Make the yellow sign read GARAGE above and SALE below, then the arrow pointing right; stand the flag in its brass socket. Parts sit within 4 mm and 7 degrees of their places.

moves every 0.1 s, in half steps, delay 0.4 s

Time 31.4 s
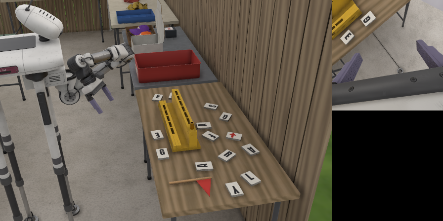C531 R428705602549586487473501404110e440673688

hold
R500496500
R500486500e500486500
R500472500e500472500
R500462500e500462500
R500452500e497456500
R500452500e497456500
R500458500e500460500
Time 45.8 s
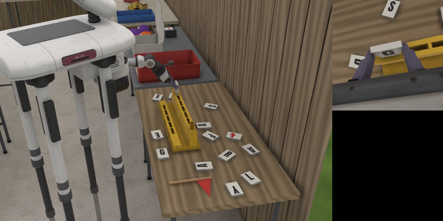C531 R508742729565575517518506402055e383696700

R500514503494500499510
R498508501497500500503
hold
hold
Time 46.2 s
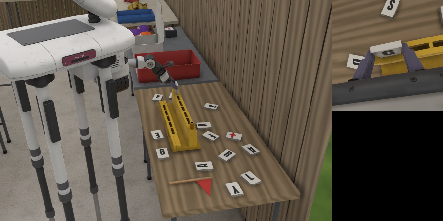C531 R508744729565575514518503402055e383698700

hold
hold
hold
hold
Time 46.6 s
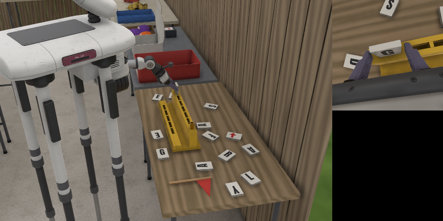C531 R508745729565575513518501402061e383699700

R489486496
R481470493501502502500
R486454480504516507500
R506448466506530513536
R534464453505548519500
R558486441506562523500
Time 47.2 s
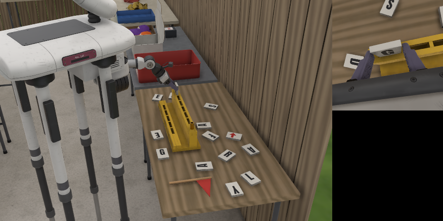C531 R507744729565575513518501402058e382698699

R567506437505570522500
R566520435504572517500
R564528436502572514500
R563534438499572511500
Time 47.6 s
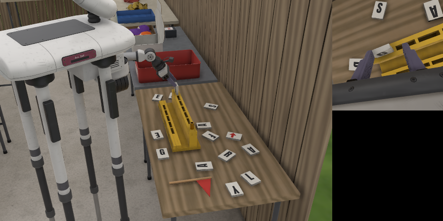C531 R510735721558582500491506401062e391687706

R564536439495572507500
R564540439493572504500
R561546442490570500500
R555552444487564497500
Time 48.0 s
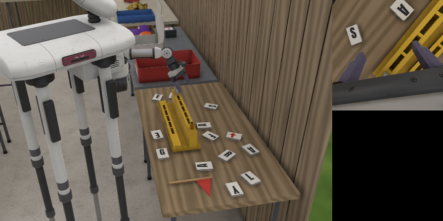C531 R524740708539589475440504420094e415688715

R545562454487552497500
R536568465489540496500
R525564474492530496500
R519552479495520497500
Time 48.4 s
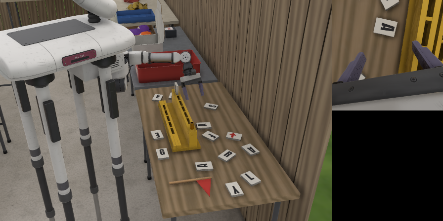C531 R538749695518587454408499461094e440697717

R511536485497512497500
R506526492499506498500
hold
R500504500
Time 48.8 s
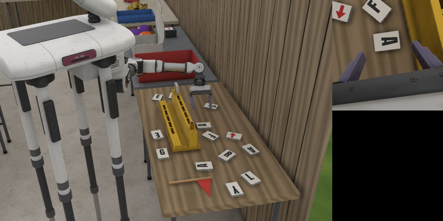C531 R544761688506583444401499487094e452704714

hold
hold
R501520489
R502542477
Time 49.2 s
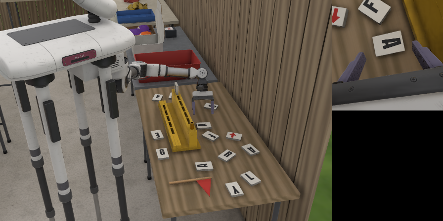C531 R546767686504582443400500493094e455708712

R504554471
R504554473
R502548480
R501534489
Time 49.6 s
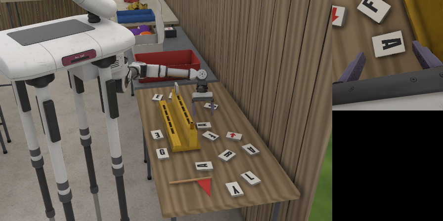C531 R546772684504582443400500493094e456710712

R499518496
hold
hold
R500500500500498500475
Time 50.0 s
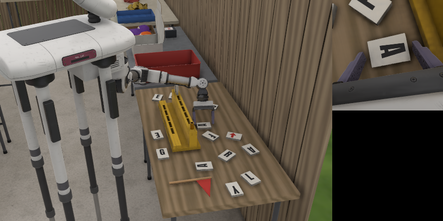C531 R547781679504582443400500493094e457715710

hold
hold
hold
hold
hold
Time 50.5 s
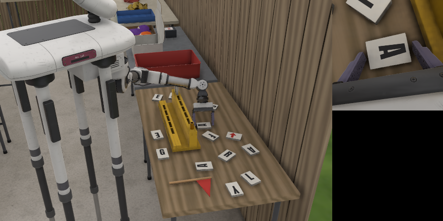C531 R547782679504582443400500492094e457715710

hold
hold
R513488503503490500500
R525478505504476502500
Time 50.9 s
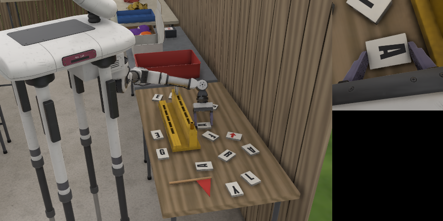C531 R547782679504582443400500492079e457715710

R542480507507458502500
R556490508508444504500
R569498511507432502500
R573500512504424499500
R568502513500428497500
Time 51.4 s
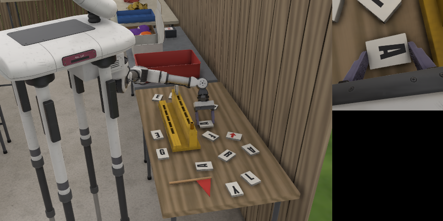C531 R550779680511583446402499480079e456714710

R561502511498436494500
R552506509496448493500
R540510508495458494500
R525516505496472495500
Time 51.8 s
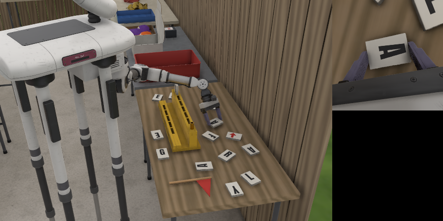C531 R565779682534585460425500434079e457711711

R513518503499484498511
R506512501
hold
R501504502500500500500
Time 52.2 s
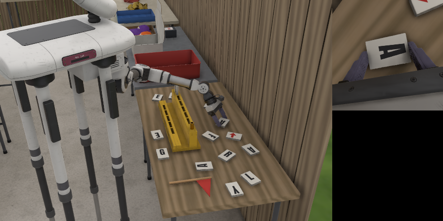C531 R576781684550582473454499411079e459712710

hold
hold
hold
hold
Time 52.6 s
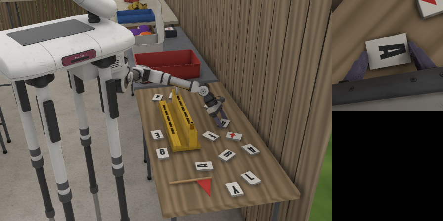C531 R576782684552582475457499410089e460712710

R498484501504502499500
R499464498512506498500
R496456493527518495500
R495462488547530494480e515446508
R494470484563538497500e525434505
R492476481572542500500e538430499
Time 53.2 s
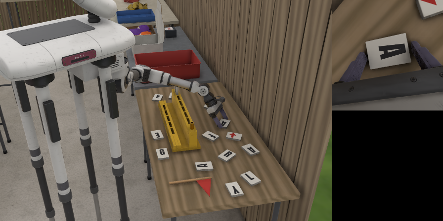C531 R576780684552582476456502410090e460710711

R492482481573546504500
R492484481574546511500
R491486479574546517500
R491488479572544524500
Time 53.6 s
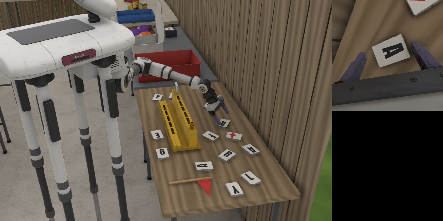C531 R575772682551586497437534430079e465696712

R491490479571542529500
R491490479568540535500
R491492479561536535500
R490494482552530535500
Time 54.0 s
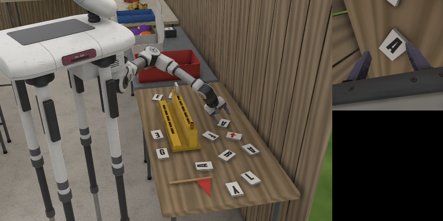C531 R573769677547584527417552482070e480682706

R491498486544522531500
R495502491535516526500
R498506494522512521500
R499508498514506514500
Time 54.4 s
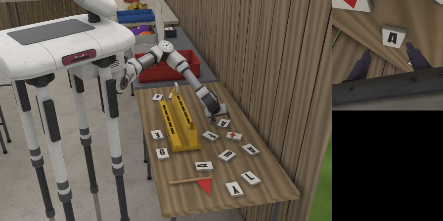C531 R571768673539575554408527528070e497672692

R498504501508502506500
hold
R500500500
hold
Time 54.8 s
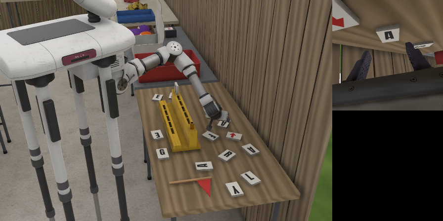C531 R570768672533568566410503543070e505672684

R501504502
R507518515
R511534529
R514546535
R515548534500502500500
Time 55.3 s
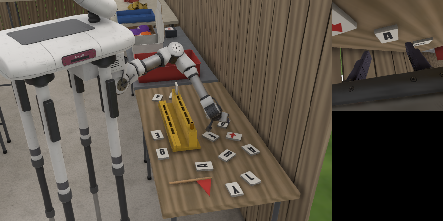C531 R570769672532567567410500543070e505672684

R512544524
R507532515
R502518506
hold
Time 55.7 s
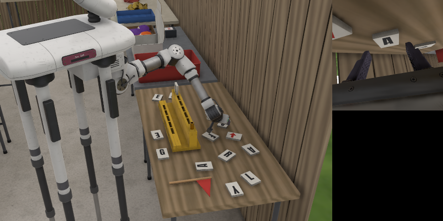C531 R572776678532567567410500543070e505678685

hold
R500500500500500500475
R500500500
hold
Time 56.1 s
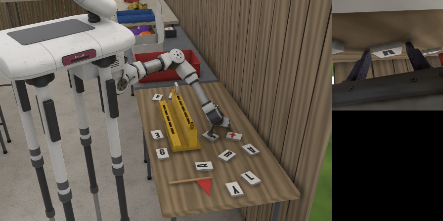C531 R574782680533567567410500544070e505681684

hold
hold
hold
hold
hold
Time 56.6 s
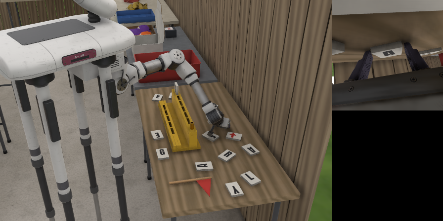C531 R574782680533567567410500544057e505681684

R496480501497498497500
R489458506494494492500
R474444516485484479500
R457442523473474465500
R445438530466468456500
R437434534460462452500
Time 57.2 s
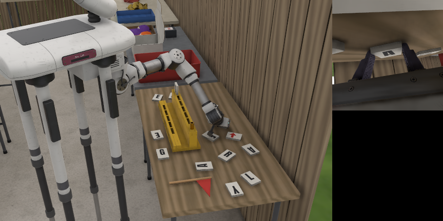C531 R573779680533567566410502543055e504678686

R433434535456458451500
R431434536455458452500e355490573
R431436536453458453500e348502561
R431438536450456456500e344508547
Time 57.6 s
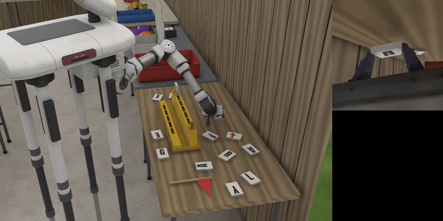C531 R563766685539571559408534520055e485670702

R430442538447454458500e341514531
R430444538447454461500
R429444536445454462500
R429446536442454465500
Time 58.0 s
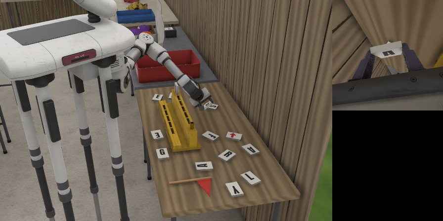C531 R548752692548574548427564475055e452669715

R427456537442454468500
R429468536442452470500
R434482534443456475500
R442494530449462480500
